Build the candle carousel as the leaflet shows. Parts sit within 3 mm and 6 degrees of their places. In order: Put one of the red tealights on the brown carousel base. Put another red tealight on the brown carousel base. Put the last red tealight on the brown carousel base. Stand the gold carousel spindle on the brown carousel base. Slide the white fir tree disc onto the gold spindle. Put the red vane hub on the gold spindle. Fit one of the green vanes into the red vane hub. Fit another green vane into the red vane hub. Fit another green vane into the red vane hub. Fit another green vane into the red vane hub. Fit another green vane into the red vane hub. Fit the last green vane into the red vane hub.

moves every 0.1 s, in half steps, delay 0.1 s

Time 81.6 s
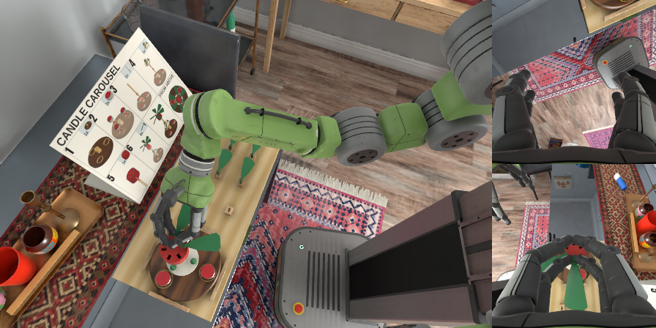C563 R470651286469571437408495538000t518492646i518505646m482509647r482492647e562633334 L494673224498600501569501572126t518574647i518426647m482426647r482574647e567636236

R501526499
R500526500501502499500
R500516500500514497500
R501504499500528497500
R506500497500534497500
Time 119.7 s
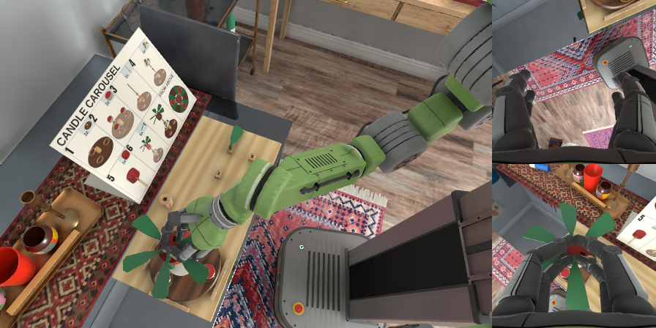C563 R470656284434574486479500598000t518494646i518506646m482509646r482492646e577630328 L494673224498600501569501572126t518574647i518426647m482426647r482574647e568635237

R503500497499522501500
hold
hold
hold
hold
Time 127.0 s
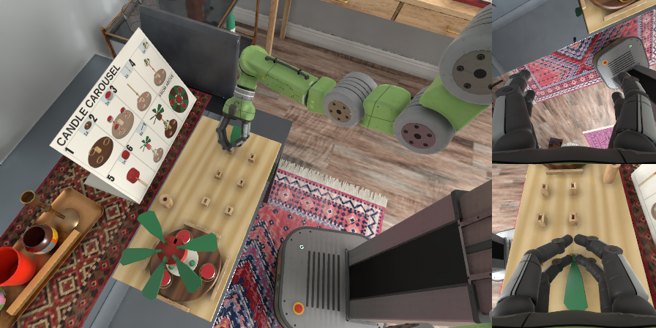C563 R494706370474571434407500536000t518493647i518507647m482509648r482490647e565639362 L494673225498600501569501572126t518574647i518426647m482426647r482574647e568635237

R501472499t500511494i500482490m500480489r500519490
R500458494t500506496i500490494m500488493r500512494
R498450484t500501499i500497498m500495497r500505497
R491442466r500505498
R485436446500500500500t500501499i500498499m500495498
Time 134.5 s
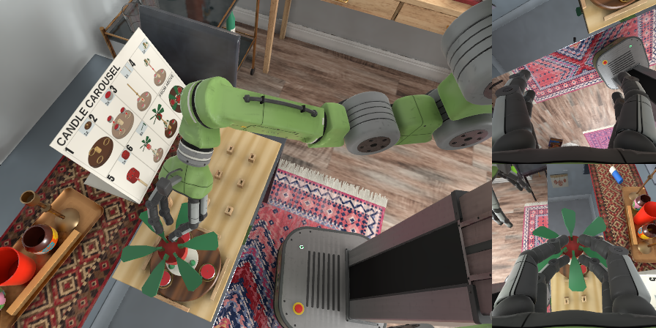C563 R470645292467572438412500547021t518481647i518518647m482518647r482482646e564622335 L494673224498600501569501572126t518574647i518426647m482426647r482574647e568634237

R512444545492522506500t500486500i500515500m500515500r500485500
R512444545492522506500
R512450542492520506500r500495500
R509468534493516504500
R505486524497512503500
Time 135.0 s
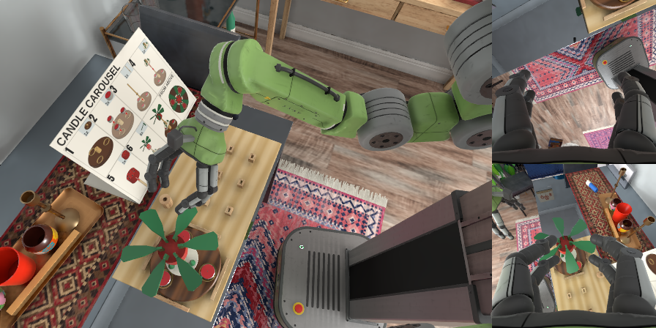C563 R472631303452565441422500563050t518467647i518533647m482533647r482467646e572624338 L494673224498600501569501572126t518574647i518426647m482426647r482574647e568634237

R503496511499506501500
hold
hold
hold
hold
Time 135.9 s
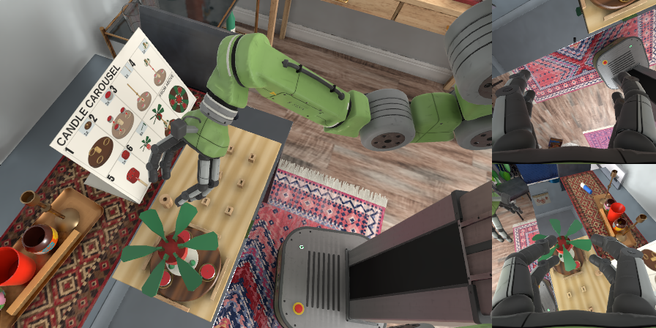C563 R472630304450564442424500565050t518467647i518533647m482533647r482467646e573624338 L494673224498600501569501572126t518574647i518426647m482426647r482574647e568634237

done
